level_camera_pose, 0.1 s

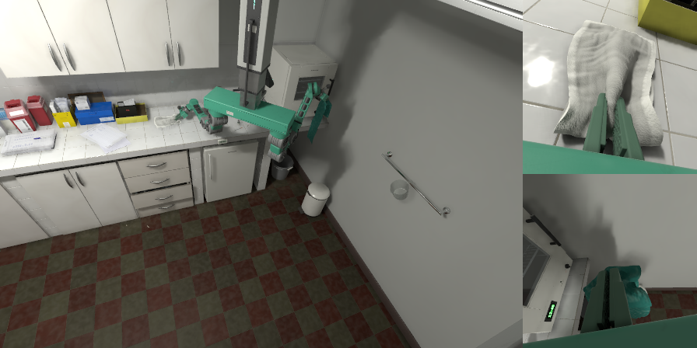R 644 997 1829, 71 55 45, 54 0 -84, 3. L -650 1499 2054, -74 61 -28, -36 -1 93, 10. Base. Camera 1512, 9 72 69, 99 -12 0
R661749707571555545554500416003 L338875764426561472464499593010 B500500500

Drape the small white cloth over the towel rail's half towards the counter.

R661749707571555545554500416000 L338873764427562472464500593005
